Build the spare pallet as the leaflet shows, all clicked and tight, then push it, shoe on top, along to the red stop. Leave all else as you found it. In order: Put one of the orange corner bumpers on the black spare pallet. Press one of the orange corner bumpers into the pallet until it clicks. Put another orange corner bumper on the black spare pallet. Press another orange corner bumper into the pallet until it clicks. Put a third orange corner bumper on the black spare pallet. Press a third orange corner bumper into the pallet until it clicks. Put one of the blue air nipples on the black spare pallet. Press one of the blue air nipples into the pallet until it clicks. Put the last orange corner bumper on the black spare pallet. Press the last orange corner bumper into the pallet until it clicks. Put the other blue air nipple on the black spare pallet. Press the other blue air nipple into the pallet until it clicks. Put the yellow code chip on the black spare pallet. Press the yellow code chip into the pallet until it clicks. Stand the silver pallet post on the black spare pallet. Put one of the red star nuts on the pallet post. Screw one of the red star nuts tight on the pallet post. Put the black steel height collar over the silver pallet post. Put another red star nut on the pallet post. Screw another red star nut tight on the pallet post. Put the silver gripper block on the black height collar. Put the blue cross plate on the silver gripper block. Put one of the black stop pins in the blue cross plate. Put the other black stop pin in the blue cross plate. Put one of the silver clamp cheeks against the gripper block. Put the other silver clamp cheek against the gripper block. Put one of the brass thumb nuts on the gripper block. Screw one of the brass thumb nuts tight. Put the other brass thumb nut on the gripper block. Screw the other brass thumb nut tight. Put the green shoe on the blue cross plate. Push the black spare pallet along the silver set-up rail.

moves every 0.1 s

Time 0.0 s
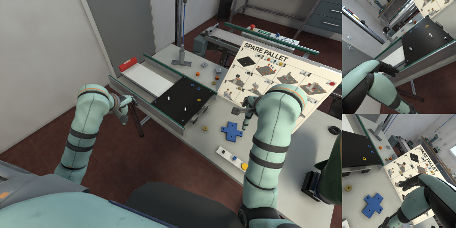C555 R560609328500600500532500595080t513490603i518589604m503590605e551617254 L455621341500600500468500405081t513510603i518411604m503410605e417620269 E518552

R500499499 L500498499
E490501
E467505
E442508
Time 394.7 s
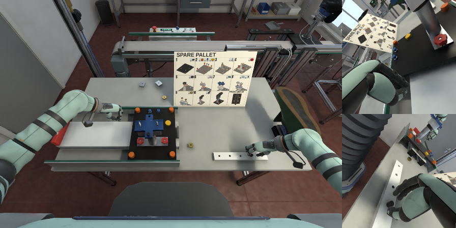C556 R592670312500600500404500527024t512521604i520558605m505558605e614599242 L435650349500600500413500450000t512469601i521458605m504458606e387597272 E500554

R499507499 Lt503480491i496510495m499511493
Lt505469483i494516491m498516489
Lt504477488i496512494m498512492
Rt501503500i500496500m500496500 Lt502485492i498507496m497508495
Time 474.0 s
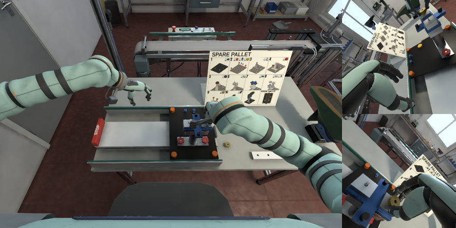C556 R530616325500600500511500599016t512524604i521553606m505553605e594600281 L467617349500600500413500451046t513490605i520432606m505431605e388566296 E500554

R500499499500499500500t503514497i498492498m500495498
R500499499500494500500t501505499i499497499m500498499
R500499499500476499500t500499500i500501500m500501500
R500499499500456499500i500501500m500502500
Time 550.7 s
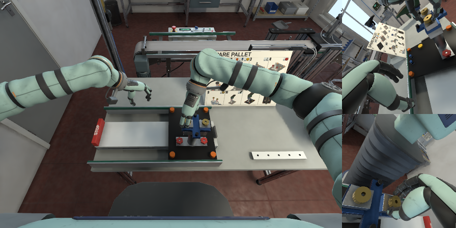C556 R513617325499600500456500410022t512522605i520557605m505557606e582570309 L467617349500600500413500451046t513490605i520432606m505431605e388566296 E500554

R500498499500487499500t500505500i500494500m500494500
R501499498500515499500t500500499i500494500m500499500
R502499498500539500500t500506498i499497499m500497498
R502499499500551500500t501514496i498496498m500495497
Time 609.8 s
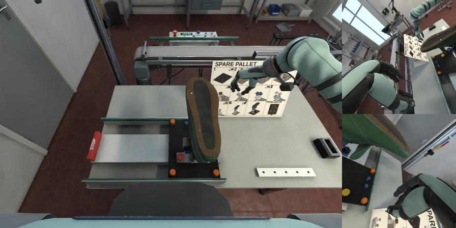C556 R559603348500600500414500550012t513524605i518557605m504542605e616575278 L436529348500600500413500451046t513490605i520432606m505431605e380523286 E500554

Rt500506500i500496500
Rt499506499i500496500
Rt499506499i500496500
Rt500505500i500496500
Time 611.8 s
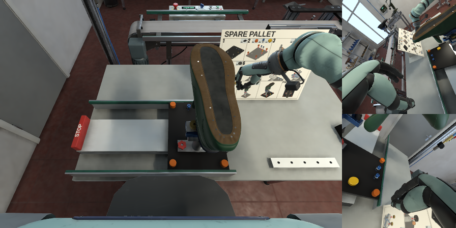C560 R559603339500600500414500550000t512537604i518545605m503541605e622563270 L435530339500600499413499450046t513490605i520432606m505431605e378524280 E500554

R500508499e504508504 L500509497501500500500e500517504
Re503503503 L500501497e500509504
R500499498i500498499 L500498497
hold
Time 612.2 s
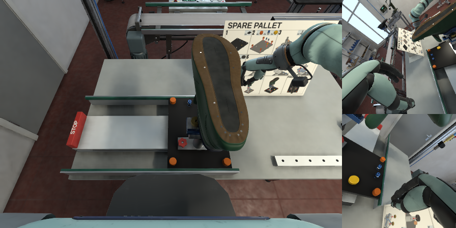C561 R559599337500600500414500550000t512537604i518545605m503541605e624560269 L435526337500600500413500450046t513490605i520432606m505431605e378524279 E500554

hold
hold
R499503487502497503500t500503499
R498507472503494506500
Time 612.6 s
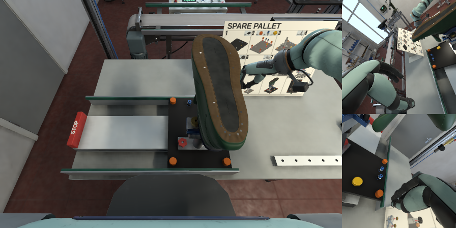C561 R559601333497600502412497547000t512537604i518545605m503541605e625561266 L435527337500600500413500450046t513490605i520432606m505431605e378524279 E500554

R498511459505489511500
R497515451507484516500
R498518450506482519500t501504499
R498521452505481521500
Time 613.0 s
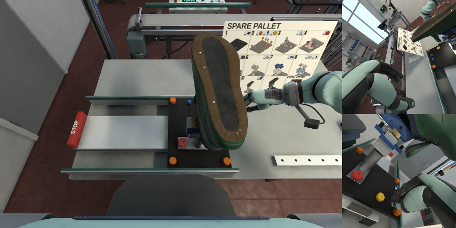C561 R556608313472596507407471524000t513537604i518545605m503541605e629566248 L435527337500600500413500450046t513490605i520432606m505431605e378524280 E500554

R498526456504481521500
R498530460503483520500
R498530471501487514500t500503499
R498526483500492508500
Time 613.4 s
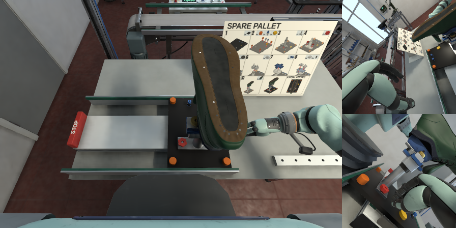C561 R555620298447585502415447503000t513538604i518545605m503541605e625582233 L435527337500600500413500450046t513490605i520432606m505431605e378524280 E500554

R499514492500496504500
R500504497
Ri499497499
Rt501504499
R499500499
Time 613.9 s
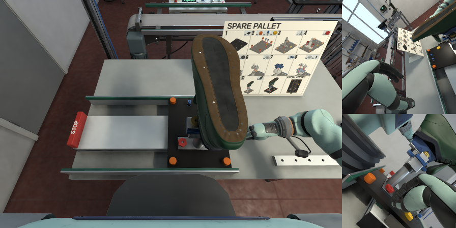C561 R555623297445584501416445501000t513538604i518545605m503541605e623585233 L435527337500600500413500450046t513490605i520432606m505431605e378524279 E500554

R496507499499500500500t500503499
R493515500
R491517500
R490514499500500499500
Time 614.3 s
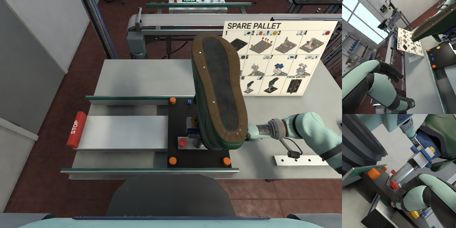C561 R552628297445584500416445501000t512537604i517545605m503541605e621589234 L435527337500600500413500450046t513490605i520432606m505431605e378524280 E500554

R489508499
R487502499
R484500498
R478500498i501503502m500503502
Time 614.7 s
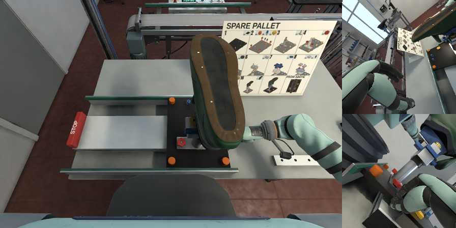C561 R547630297446584500416446501000t512533605i517539603m504537602e618592235 L435527337500600500413500450046t513490605i520432606m505431605e377524280 E500554

R469500498i501505502
R463500499t501506498
R460500499
R460500499i501506502
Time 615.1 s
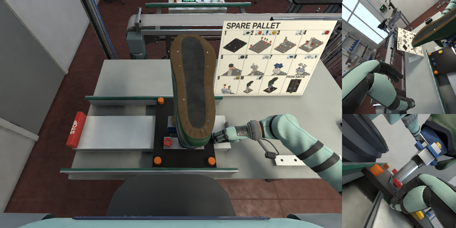C561 R536631297446584500416446501000t512533605i517539603m504536602e614597239 L435527337500600500413500450046t513490605i520432606m505431605e377524280 E500554

R463499498m499504502
R464499499t500505498
R463499499
R461499498
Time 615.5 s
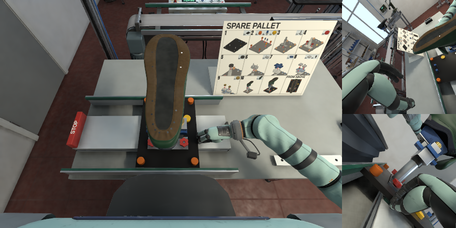C561 R520631298446584500416446501000t512532605i517538602m504535601e609602244 L435527337500600500413500450046t513490605i520432606m505431605e377524280 E500554

R459499498i501508503
R460499499
R461499499t500505498
R461500498
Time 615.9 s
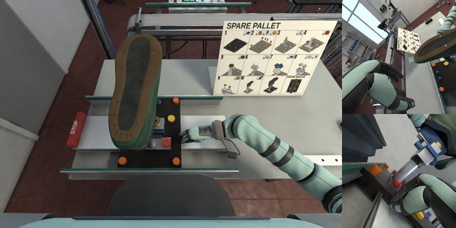C561 R506631298446584500416446501000t512532605i517538602m504535601e601607251 L435527337500600500413500450046t513490605i520432606m505431605e377524280 E500554

R462500498i502508503
R461500498t499505498i502509503m499507504e472514511
R460500499e470514511
R459500499e470512512
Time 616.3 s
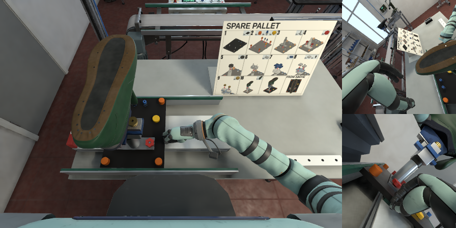C561 R491631298446584500416446501000t512532604i518539602m504536602e590612256 L435527337500600500413500450046t513490605i520432606m505431605e377524279 E500554

R461499499m499506503e471510511
R464499498e471509510
R464499498e470508509
R465499498i502509504e471506508
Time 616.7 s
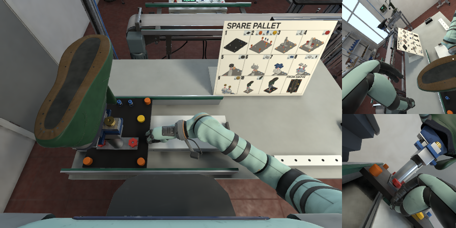C561 R477630298446584500416446501000t512532604i518538601m504535601e579616260 L435527337500600500413500450046t513490605i520432606m505431605e377524280 E500554

R470500498t499504498i502510504e476504506
R476500498e482503504
R482500499e485503503
R485500499
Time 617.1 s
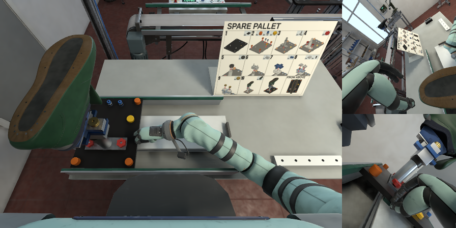C561 R469631298446584500416446501000t512532604i518539601m504536602e572617262 L435527337500600500413500450046t513490605i520432606m505431605e378524279 E500554

R486500499
R487500498t499503499i502510504m498507504
R488500498
hold
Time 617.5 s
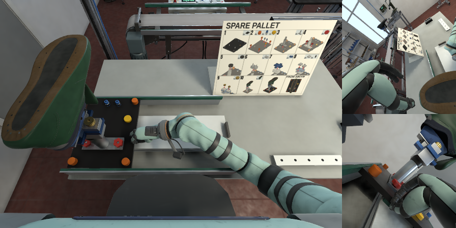C561 R465630298446584501416446501000t512530604i517536600m504534600e568618263 L435527337499600500413499450046t513490605i520432606m505431605e376524279 E500554

R489501499i503513505
hold
R491500499
R500498498t498505499i503514506
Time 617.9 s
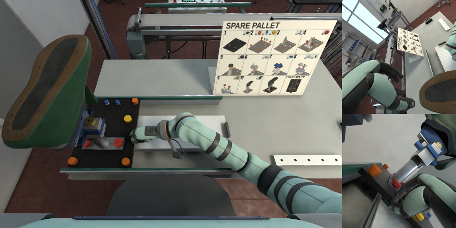C561 R465630298446584501416446501000t512530604i517535599m504533600e568618263 L435527337500600500413500450046t513490605i520432606m505431605e376524280 E500554

R510495498t498504498
R519488497t498495500i503516505m498513504
R526478495t499479502i501522504m499522503
R531469493t500471502i501525501m500526501
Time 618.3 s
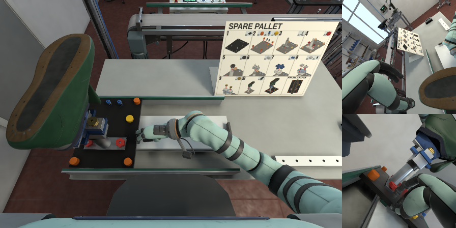C561 R473626297446584500416446501005t510531603i521551606m501546605e579616262 L435527337500600500413500450046t513490605i520432606m505431605e379524279 E500554

R532464492t501476500i500520499m500522499e527489503
R530462492t501487499i498510499m501513499e526487504
R527463492t501496499i498503499m501506499e525485506
R522470493t501500500i498500500
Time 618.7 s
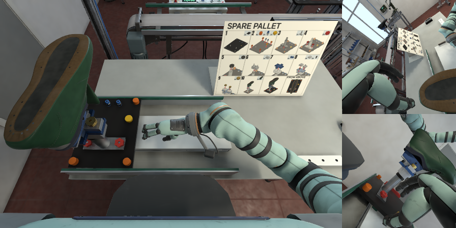C561 R487609293446584501416446501054t511505604i519573606m502571606e590610264 L435527337500600500413500450046t513490605i520432606m505431605e378524279 E500554

R516478495i499499500m501500500
R509487497t501501500i499499500
Rt501501500
R501499499t501501500
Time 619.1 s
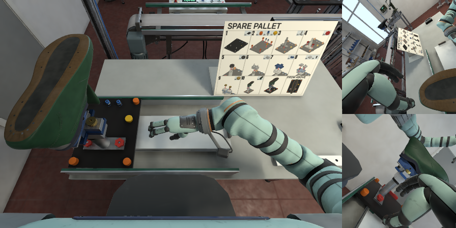C561 R491603292446584500416446501053t512506604i518572606m503571605e595607265 L435527337500600500413500450046t513490605i520432606m505431605e378524279 E500554

Rt500501500i500499500
Rt500501500
Rt500502500i500499500
hold
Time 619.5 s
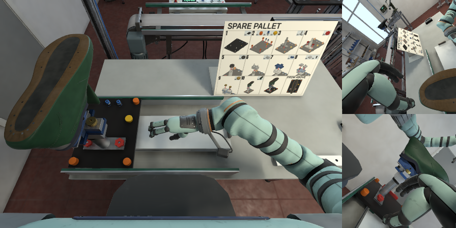C561 R491603292446584500416446501052t512507604i518571606m503571605e595607265 L435527337500600500413500450046t513490605i520432606m505431605e378524279 E500554

hold
hold
hold
hold
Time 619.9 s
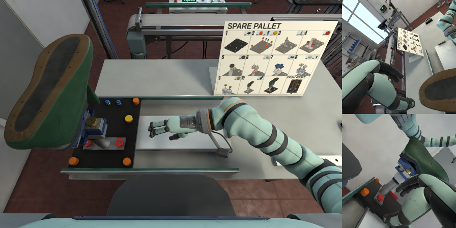C561 R491603292446584500416446501051t512508604i518571606m503571605e595607265 L435527337500600500413500450046t513490605i520432606m505431605e378524279 E500554

done
